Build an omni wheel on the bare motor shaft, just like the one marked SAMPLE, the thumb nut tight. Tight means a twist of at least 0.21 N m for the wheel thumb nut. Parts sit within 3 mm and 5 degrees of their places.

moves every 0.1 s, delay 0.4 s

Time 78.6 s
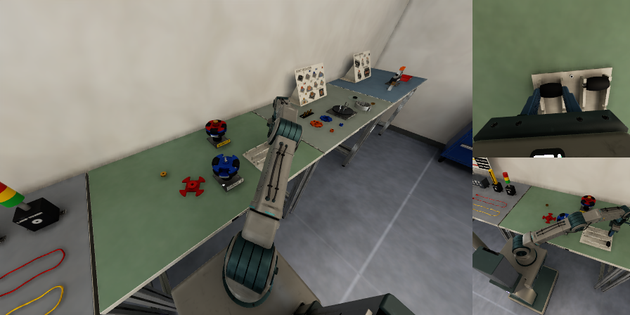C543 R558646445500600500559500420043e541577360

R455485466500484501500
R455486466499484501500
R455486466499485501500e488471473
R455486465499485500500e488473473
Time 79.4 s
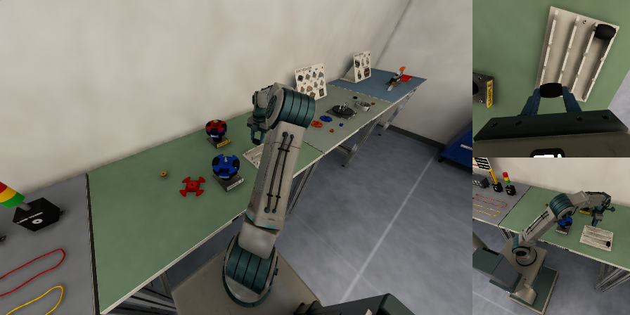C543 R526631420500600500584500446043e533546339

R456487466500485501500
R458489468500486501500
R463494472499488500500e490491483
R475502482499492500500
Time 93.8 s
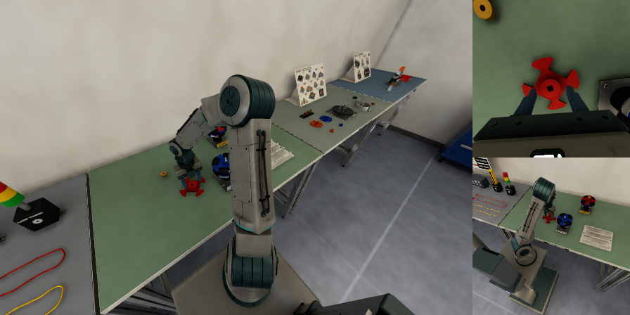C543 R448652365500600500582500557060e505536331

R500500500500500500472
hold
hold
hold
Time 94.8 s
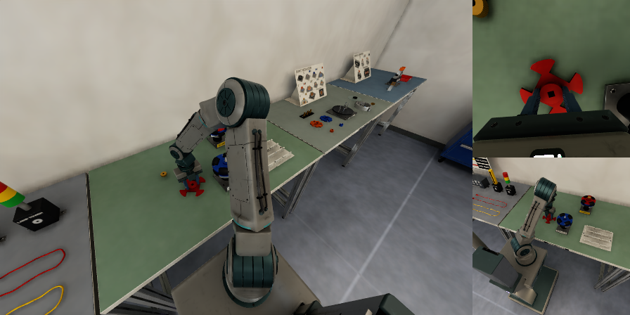C543 R448656365500600500582500557043e504538333

R510451504500503500500e514483470
R514448505500504500500e514483468
R519449507500504500500
R525453509500504500500
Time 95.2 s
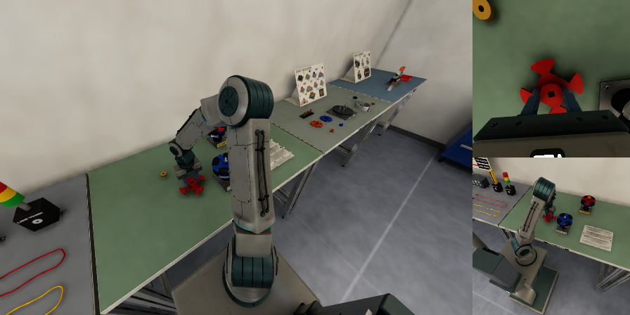C543 R448650366500600500582500557043e506536330

R535463513500504500500
R544474516500504500500
R549483518500504499500
R550488518500504499500
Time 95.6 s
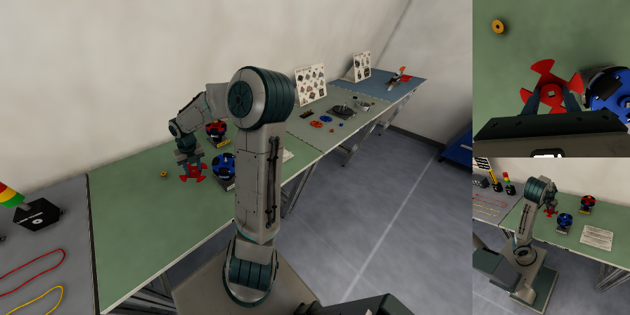C543 R454630368500600500585500552043e511528316

R548493517500504500500
R542498514500503500500
R527505509500502499500
R512510505
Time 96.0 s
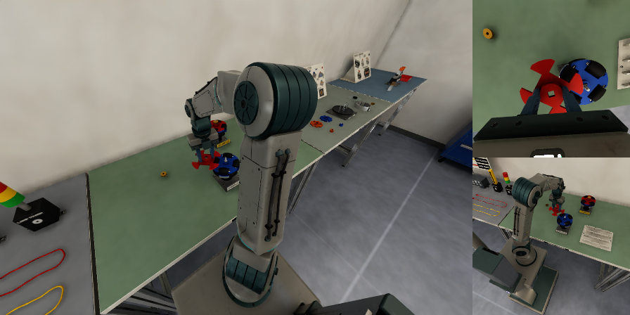C543 R471618374500600500588500547043e514525305

R503508502
R501503500
hold
hold
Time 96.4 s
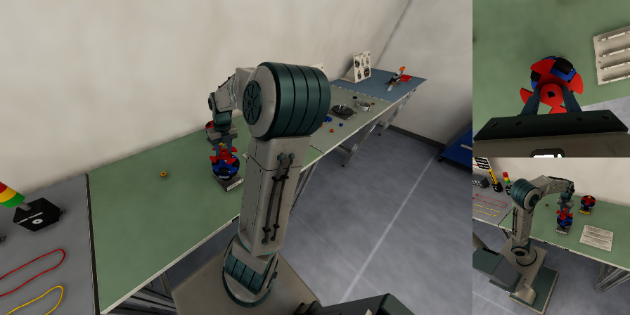C543 R487617379500600500590500543043e517524304

hold
R500503500e504501502
R500506499
R500509499
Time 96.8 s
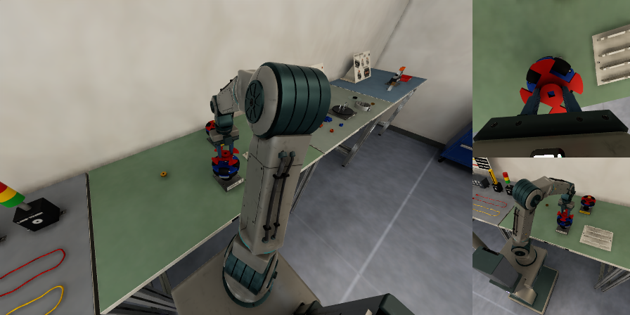C543 R488619380500600500590500543043e517525305

R500511499
R500512500
R500512500
R500511500
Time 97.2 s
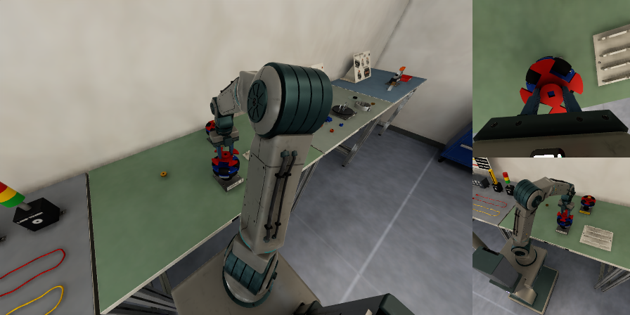C543 R488621380500600500590500543043e518525306

R500511500
R500510500
R500508500
hold
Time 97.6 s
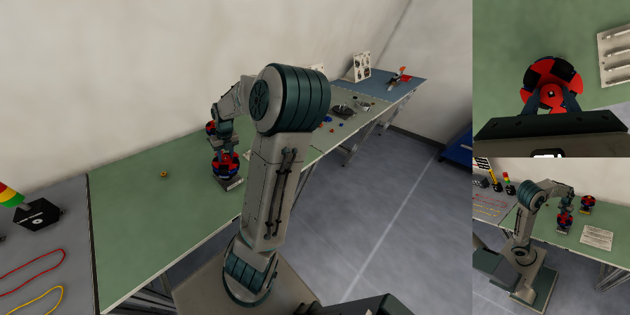C543 R488626379500600500590500543043e519526308

hold
R500501499
hold
R500501499500500500512
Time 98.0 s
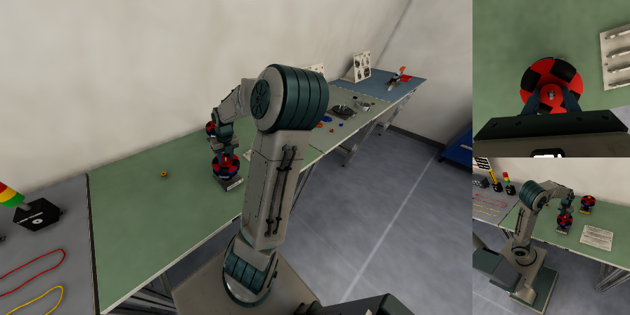C543 R488629380500600500590500543043e520527311

hold
hold
hold
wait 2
R501494500
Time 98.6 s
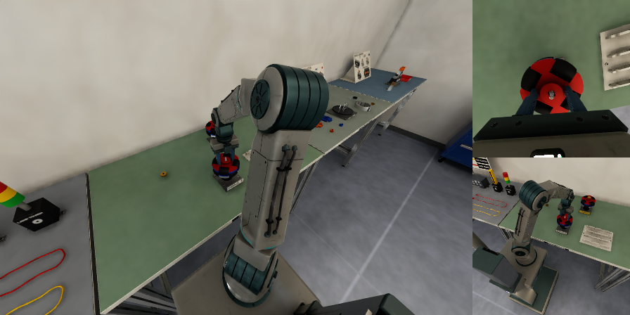C543 R488629380500600500590500543055e520527311

R500487500
R494478500500498500500
R487474501500494500500
R476481502500489500500
R466493501500485500500
R461504501500482500500e501508522
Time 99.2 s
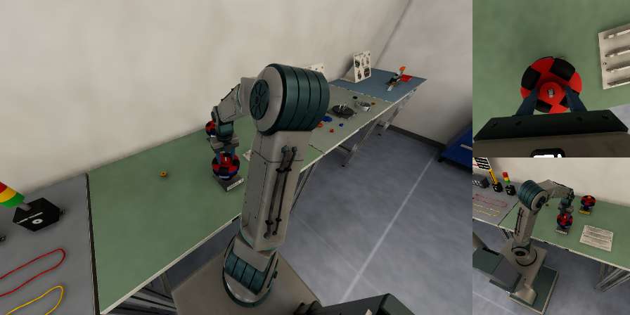C543 R488627380500600500590500543055e519526309

R460508502500481500495
R462511502500481500500
R462512501500481500500
R462513500500481501500
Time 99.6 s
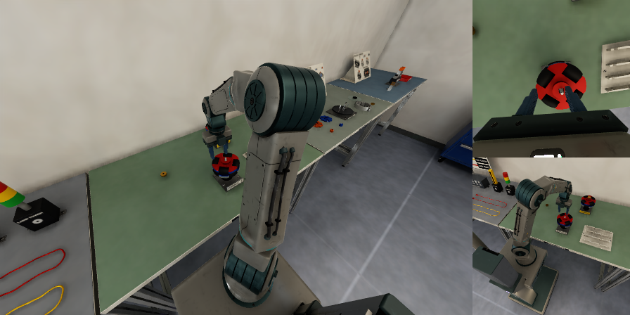C543 R479620380500600500583500556055e517526309

R463513501500482501500
R463514502500482500500
R463515502500482500500
R463515501500481500500
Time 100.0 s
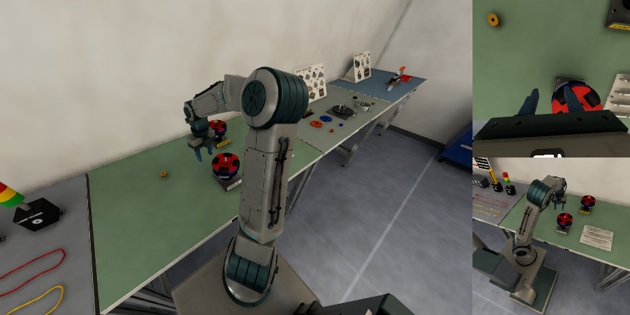C543 R463624381501600500565500576050e516531320

R464515501501481501500
R463514501501481501500e483520524
R463514501500482500500e481522524
R463515501500482500500e478522523
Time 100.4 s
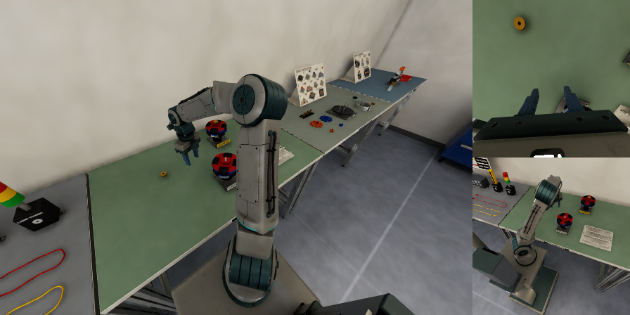C543 R447630381500600500542500591050e511537332

R464515501500482500500
R464515501500481500500
R464516501500482500500
R465517501501483501500
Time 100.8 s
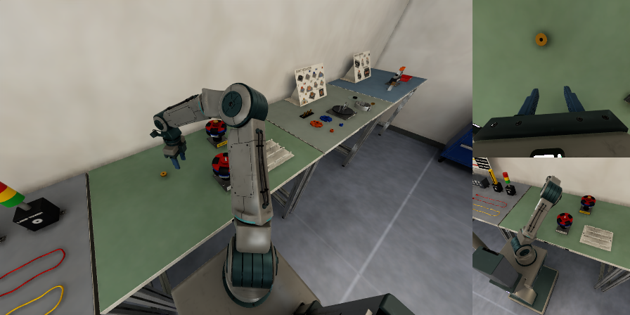C543 R432635382500600500516500599050e504545342

R469518501501485501500
R480518501500491500500
R490516500500496500500
R497509500
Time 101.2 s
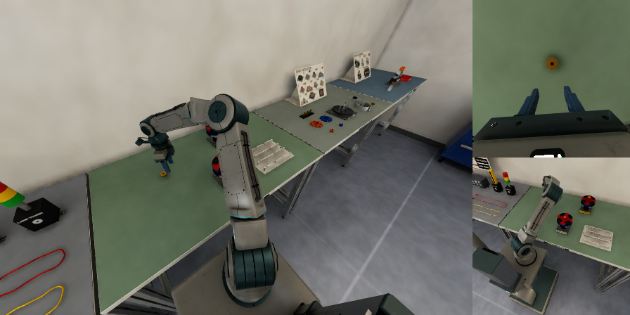C543 R417642382501600499489501599050e493555350

hold
hold
hold
hold
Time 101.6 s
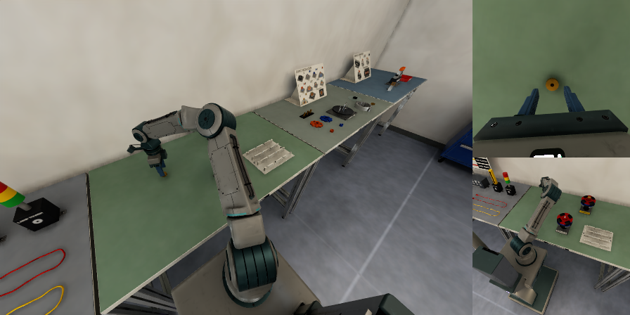C543 R408649383501600499475501597050e485562354

hold
R499506500
R497512501
R497516501
R498514500
R500509499e500506504
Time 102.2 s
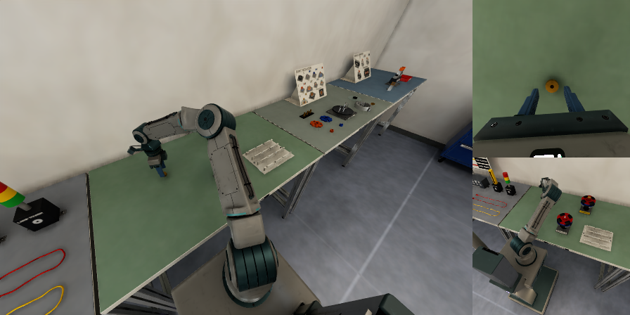C543 R408650383500600500475500597050e485562354

hold
hold
R500500500500500500467
hold
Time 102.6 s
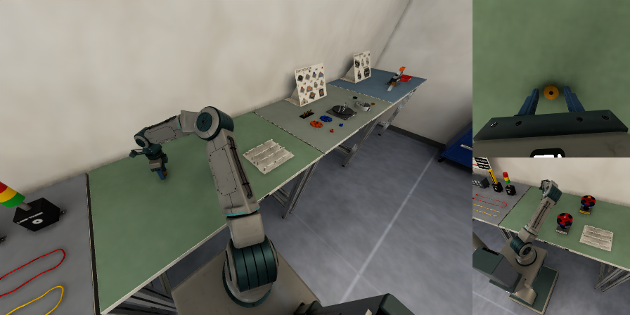C543 R407656383500600500475500597050e484565355

R500500500
hold
hold
hold
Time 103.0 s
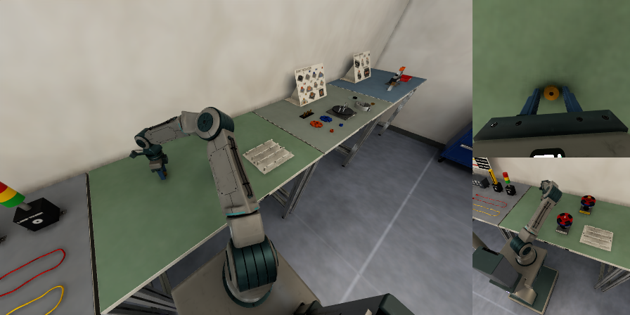C543 R407656383500600500475500597031e484566356

R501492500
R504484500500499500500
R513478500500494500500
R523477499500489500500
R531478499500484500500
R534481499500481500500
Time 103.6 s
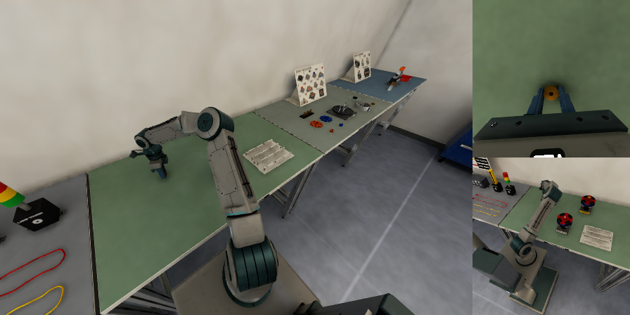C543 R407656383500600500475500597028e484566355

R535483499500480500500
R535484499500480500500e535489495
R535483498500481500500
R535484499500481500500
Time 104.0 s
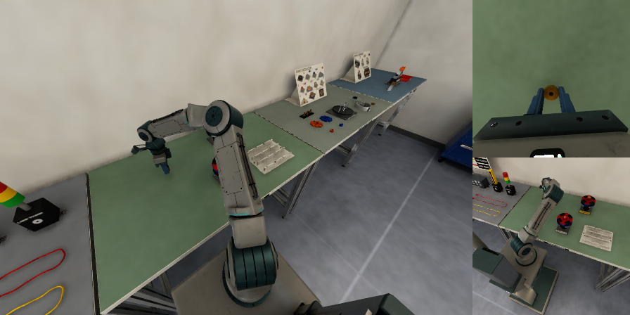C543 R415646383500600500461500592028e493559353

R534483499500480500500
R534484499500480499500
R535484499500480499500
R535484498500480500500
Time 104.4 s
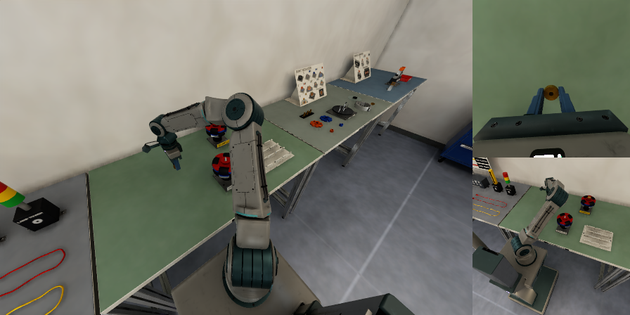C543 R430640382500600500437499577028e507553350

R535483499500481500500e534497489
R535484499500481500500
R534485499499480500500
R535484499500480500500
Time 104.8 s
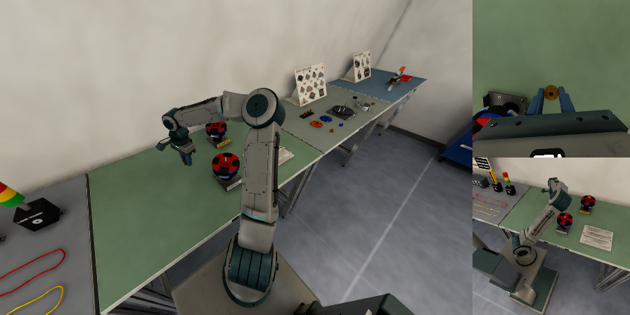C543 R444633382500600500417500556028e520549346

R535485498500480499500
R535486498500481499500
R535487499500481500500
R536487499500480500500
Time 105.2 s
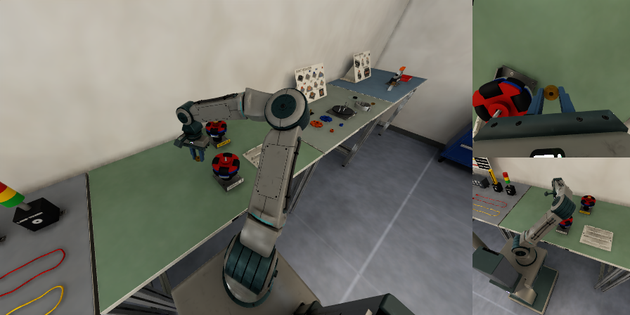C543 R458626381499600500405499530028e534548340

R537488499500481500500
R535492499500484499500
R525501499500490500500
R513508499500495500500e513509499
